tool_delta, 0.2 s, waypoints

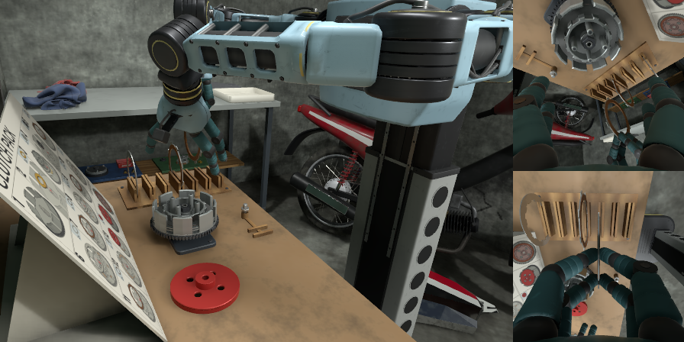R -139 196 820, -1 100 -2, 86 2 51, 0, tips 19 -6 130, 19 7 131, -19 6 130, -19 -6 131. L -119 223 639, -6 88 47, -96 -19 23, 112, tips 19 66 131, 19 -66 131, -19 -66 131, -19 66 131. Base. Camera 391, 2 37 93, 100 -6 0

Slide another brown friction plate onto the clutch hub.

R446487478520486466500t500522487i500466474m500468476r500533475 L482505464487469500500t500499500i500500500m500500500r500500501 B500500500
